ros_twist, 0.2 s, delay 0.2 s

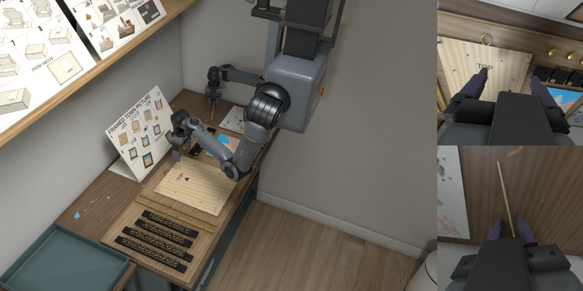R 539 -413 29, 0 1 -100, 94 34 0, 35. L 463 92 103, 0 0 -100, 0 -100 0, 94. Base. Camera -240 1229 1370, 30 -67 -68, -90 -43 2

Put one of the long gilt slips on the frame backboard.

right_twist: {linear: {x: -0.014, y: 0.028, z: 0.123}, angular: {x: 0.00, y: 0.00, z: 0.00}}
right_gripper: {position: 0.035}
left_twist: {linear: {x: 0.000, y: 0.000, z: 0.000}, angular: {x: 0.00, y: 0.00, z: 0.00}}
left_gripper: {position: 0.094}
cmd_vel: {linear: {x: 0.000, y: 0.000}, angular: {z: 0.00}}
